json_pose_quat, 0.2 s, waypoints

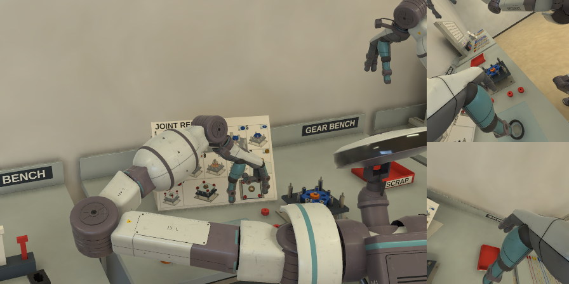R 719 -221 459, 0 0 -100, 100 0 0, 119, tips 21 -13 152, 30 130 154, 6 130 155. L 521 238 145, -5 -4 -100, -31 95 -3, 65, tips 24 0 153, 21 -117 155, 9 -54 92. Base. Camera -961 575 959, 91 -14 -39, -14 -99 2
{"right": {"position": [0.719, -0.221, 0.459], "rotation": [0.002, 0.707, 0.707, 0.001], "gripper": 0.119, "thumb": [0.021, -0.013, 0.152], "index": [0.030, 0.130, 0.154], "middle": [0.006, 0.130, 0.155]}, "left": {"position": [0.521, 0.238, 0.145], "rotation": [0.026, 0.155, -0.987, 0.018], "gripper": 0.065, "thumb": [0.024, 0.000, 0.153], "index": [0.021, -0.117, 0.155], "middle": [0.009, -0.054, 0.092]}, "base": [0.000, 0.000, 0.000]}

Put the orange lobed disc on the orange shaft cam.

{"right": {"position": [0.720, -0.221, 0.459]}, "left": {"position": [0.501, 0.302, 0.142], "rotation": [0.021, 0.240, -0.970, 0.015], "gripper": 0.074, "thumb": [0.021, 0.006, 0.153], "index": [0.022, -0.122, 0.155]}}
